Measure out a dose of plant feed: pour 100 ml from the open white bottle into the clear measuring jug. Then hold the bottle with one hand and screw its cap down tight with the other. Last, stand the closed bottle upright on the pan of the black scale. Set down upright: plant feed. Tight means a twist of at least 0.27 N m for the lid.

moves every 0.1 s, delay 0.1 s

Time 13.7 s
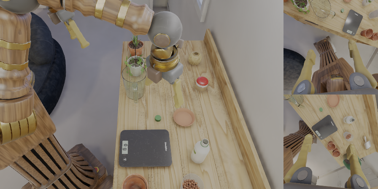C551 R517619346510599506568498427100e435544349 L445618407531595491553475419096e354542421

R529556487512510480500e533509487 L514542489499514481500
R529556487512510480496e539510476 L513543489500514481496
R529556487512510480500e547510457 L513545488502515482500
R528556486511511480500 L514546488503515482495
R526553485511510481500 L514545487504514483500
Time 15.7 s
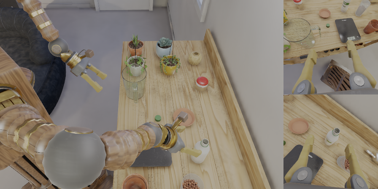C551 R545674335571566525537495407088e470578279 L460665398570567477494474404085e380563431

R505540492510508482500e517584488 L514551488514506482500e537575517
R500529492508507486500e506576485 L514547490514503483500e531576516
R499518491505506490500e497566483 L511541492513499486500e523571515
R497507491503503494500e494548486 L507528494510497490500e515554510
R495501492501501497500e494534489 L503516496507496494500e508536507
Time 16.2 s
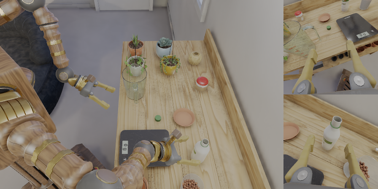C551 R548689334585547523526500403087e475607272 L466685394583553484484495401085e395589434

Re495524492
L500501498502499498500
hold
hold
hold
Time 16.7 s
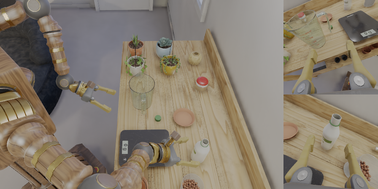C551 R548690333586545523526500403087e475610271 L467688393586550489487501401085e398597434

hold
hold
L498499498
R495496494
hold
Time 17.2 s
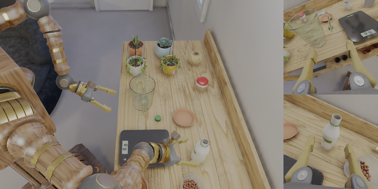C551 R548690334586545523526500403087e475610271 L467688393586550489487501401085e398597434

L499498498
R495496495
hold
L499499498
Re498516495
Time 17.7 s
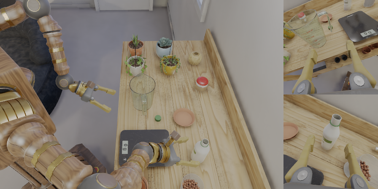C551 R548689334586545523526500403087e475609271 L467688393586550489487500401085e398597434

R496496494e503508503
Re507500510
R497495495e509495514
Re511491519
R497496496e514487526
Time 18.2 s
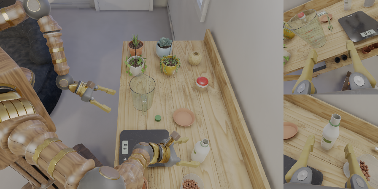C551 R548689333586545523526499403087e476607273 L467688393586550489487500401085e398597434

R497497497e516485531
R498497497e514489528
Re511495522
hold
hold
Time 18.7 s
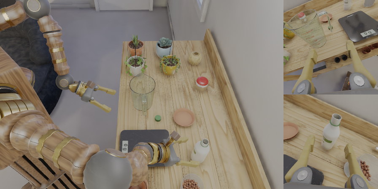C551 R548690334586545523526500403087e480601280 L467688393586550489487500401085e398597434

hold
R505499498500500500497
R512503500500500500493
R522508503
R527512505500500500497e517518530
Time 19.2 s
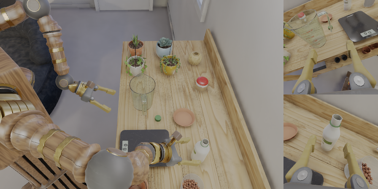C551 R550691334586545523526500403080e480602281 L467688393586550489487501401085e398597434

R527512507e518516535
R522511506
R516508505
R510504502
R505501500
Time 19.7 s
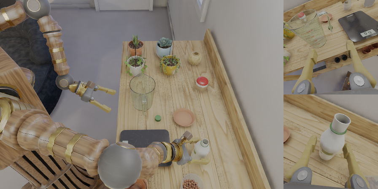C551 R561696337586545523526500403077e484608287 L467688393586550489487501401085e398597433

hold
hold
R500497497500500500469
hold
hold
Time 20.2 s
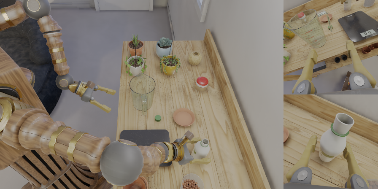C551 R562697338586545523526500403070e485609289 L467688393586550489487501401085e398597433

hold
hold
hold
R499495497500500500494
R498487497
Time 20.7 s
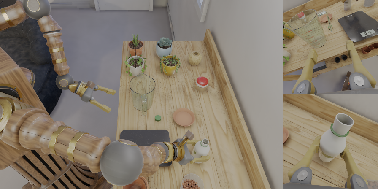C551 R562697338586546523526501403052e485609289 L467688393586550489487500401085e398597434

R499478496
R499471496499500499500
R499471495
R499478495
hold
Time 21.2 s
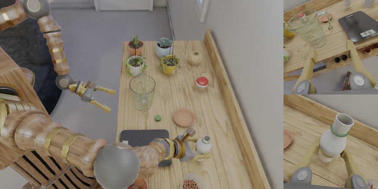C551 R562690338586546524526500404052e483605285 L467688393586550489487500401085e398597434

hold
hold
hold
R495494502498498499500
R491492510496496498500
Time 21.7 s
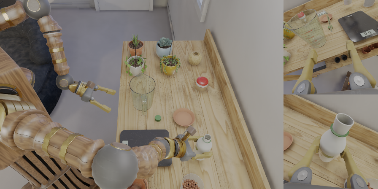C551 R562688338586545523526500403052e482603284 L467688393586550489487500401085e398597434

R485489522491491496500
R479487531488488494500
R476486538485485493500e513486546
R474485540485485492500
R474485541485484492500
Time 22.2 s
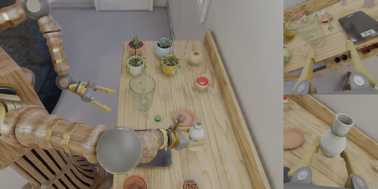C551 R555685350585544529539484409052e484598291 L467688393586550489487501401085e398597433

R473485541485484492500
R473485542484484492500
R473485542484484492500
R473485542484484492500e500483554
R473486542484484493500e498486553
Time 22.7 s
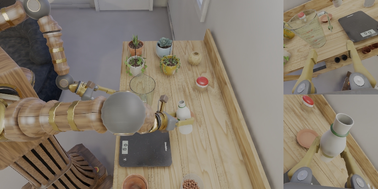C551 R545679368582542539555460427052e486590307 L467688393586550489487501401085e398597433

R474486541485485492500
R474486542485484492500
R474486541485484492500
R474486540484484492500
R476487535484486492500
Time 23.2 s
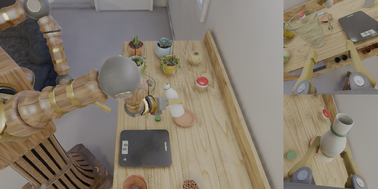C551 R534674386577543548564440452052e484581325 L467688393586550489487501401085e398597433

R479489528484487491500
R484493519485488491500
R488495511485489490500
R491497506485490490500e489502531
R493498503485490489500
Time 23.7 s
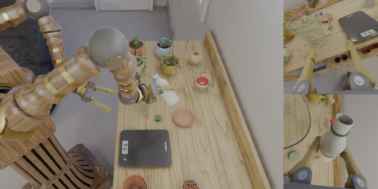C551 R527671397573545551562424479052e477574341 L467688393586550489487501401085e398597433

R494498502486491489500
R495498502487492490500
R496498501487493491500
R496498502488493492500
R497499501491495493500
